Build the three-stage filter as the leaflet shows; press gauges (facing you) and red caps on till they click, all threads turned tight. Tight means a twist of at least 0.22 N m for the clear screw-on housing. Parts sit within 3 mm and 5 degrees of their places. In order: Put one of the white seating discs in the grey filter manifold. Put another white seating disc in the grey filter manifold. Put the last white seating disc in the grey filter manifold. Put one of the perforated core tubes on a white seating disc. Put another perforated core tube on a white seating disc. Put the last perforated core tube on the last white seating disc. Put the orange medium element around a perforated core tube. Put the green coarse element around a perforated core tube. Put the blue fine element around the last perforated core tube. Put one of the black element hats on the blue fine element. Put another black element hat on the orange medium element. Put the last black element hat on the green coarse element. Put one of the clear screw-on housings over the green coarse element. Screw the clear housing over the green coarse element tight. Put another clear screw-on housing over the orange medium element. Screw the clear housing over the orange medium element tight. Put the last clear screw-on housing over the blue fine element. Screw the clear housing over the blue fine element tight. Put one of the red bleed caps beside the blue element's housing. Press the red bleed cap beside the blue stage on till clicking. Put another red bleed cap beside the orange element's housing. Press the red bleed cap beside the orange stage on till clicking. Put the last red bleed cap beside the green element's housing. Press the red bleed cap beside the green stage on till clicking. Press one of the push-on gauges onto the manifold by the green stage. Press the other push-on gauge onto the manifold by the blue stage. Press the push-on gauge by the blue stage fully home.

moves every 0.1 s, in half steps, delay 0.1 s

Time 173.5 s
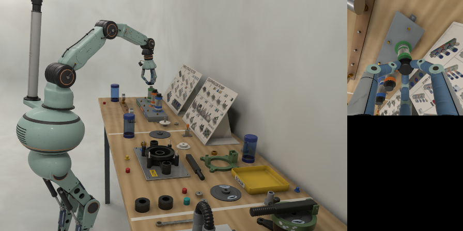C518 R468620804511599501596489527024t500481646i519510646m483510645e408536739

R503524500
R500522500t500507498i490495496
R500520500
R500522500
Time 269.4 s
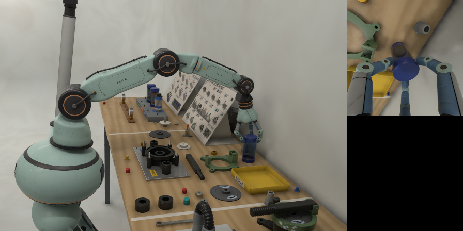C518 R594635602526596506594473520056t500465648i531518647m468518647e496553581

Rt500509497i489493496m511494496
Rt500517493i479487491m521488491
Rt500524490i471483486m529483486
Ri472484487m527484487
hold
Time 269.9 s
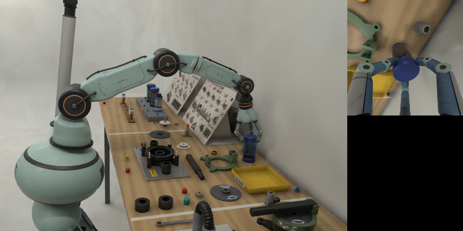C518 R595635602526596506594473520052t500467646i530517646m470517646e496553581

Rt500521492
hold
hold
R498474500
R498448502
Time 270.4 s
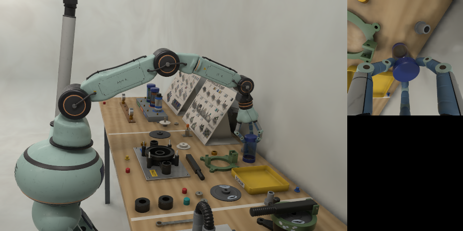C518 R594633602526596506594473520052t500467646i530517646m470517646e496552580

R494422503
R485412506
R474402511
R463406517
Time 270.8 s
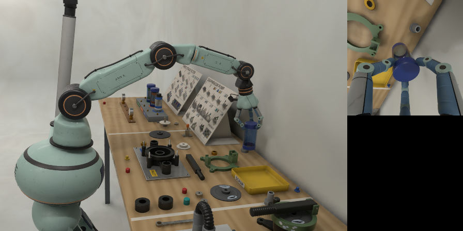C518 R591615603526596506594473520052t500467646i530517646m470517646e491543580

R449418524
R438430528500502500500m528486488
R429440533500514500500
R427452533498524502500
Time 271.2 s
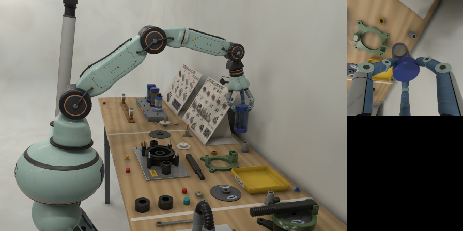C518 R578599609527596505595472516052t500467646i530517646m470518646e479528582

R433460532498528502500
R446468525500526500500
R470482514
R490494503500504502500
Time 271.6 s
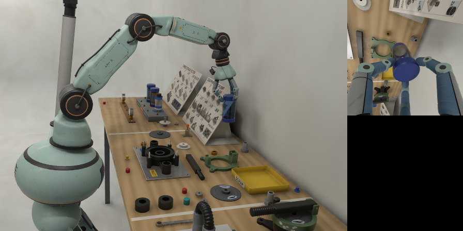C518 R567592615528596500596472500052t500467646i530517646m470518646e469520583

R500500500
hold
hold
B500503503
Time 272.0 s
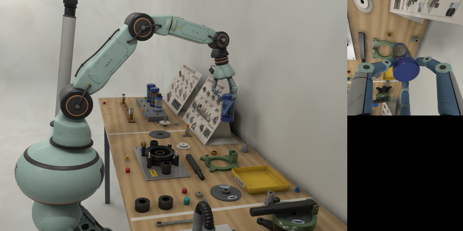C518 R567592615527596500596473500052t500467646i530517646m470518646e470521583

B499509508
B498515513
B497521518
B497526523
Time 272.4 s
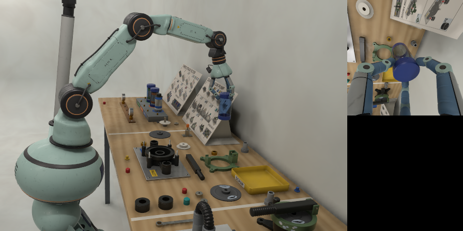C518 R563592625527596501596473503052t500467646i530517646m470518646e467521591

Ri472485487m527485488 B496530527
B495533530
B495534531
B495535532
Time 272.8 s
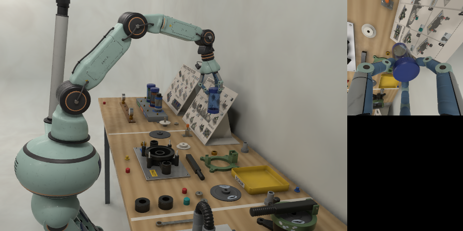C518 R551592651527596503596473512052t500467646i530518646m470517646e458521608

B496534531
B496532528
B496529525
B497524522
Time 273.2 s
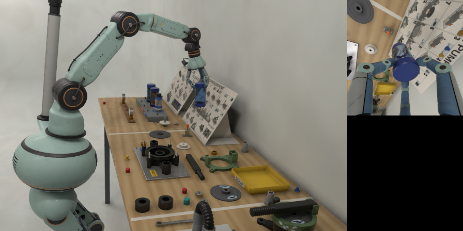C518 R537592675526596505594473520052t500467646i530518646m470517646e448521624

B498518517
B498513512
B499507506
B500504503
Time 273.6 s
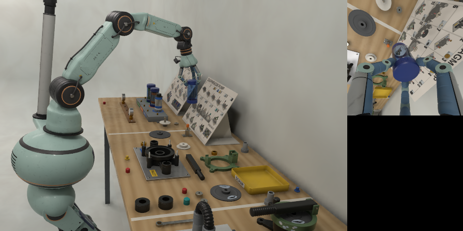C518 R530592686526596506593473524052t500467646i530518646m470517646e444521631

B501505505
B502511511
B502518516
B503525521
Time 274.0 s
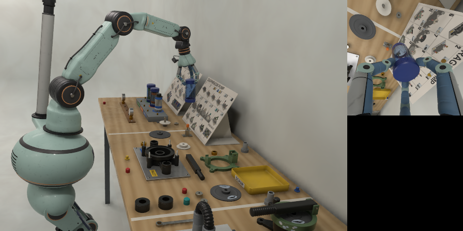C518 R526592693526596507593473526052t500467646i530518646m470517646e441521636

B503529525
B504532528
B504534530
B504535531
